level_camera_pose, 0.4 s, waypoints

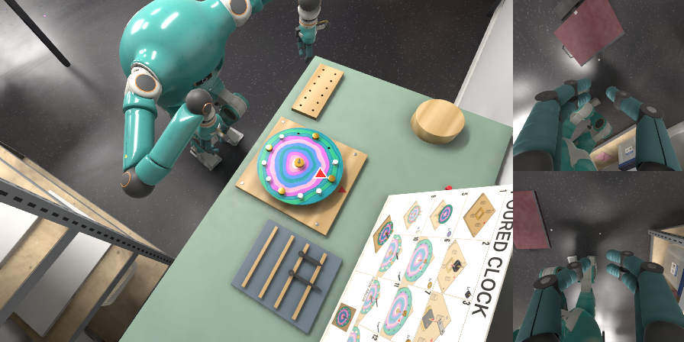R -219 884 520, 1 100 1, -64 1 -77, 22, tips 0 -20 145, 12 19 146, -12 19 147. L 104 876 889, -1 100 1, 17 1 -99, 22, tips 0 20 145, 12 -19 147, -12 -19 147. Base. Camera 1594, -9 90 42, 100 10 0
R445721380501600501436501423022t500500500i500500500m500500500 L526719472499600501517501401022t500500500i500500500m500500500 B500500500

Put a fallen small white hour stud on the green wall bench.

R445745380501600501436501423022 L526743472499600501517501401022t500500501
